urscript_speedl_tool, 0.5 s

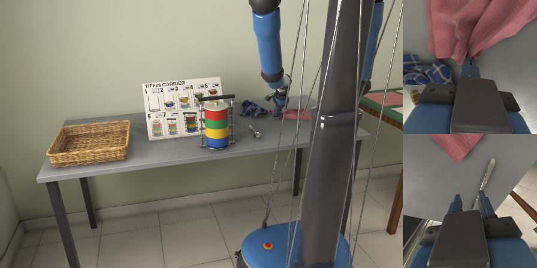R 681 662 1642, 0 100 0, 75 1 66, 42. L 415 695 1753, -6 97 26, 19 26 -95, 2. Base. Camera 715, -2 42 91, 100 4 0

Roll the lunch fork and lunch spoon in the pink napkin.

speedl(in_tool([0.105, 0.004, 0.002, -0.02, -0.01, -0.61]), a=5) # right
rq_move(142) # right
speedl(in_tool([0.000, 0.000, 0.000, 0.00, 0.00, 0.00]), a=5) # left
rq_move(255) # left
set_base([0.000, 0.000, 0.000])
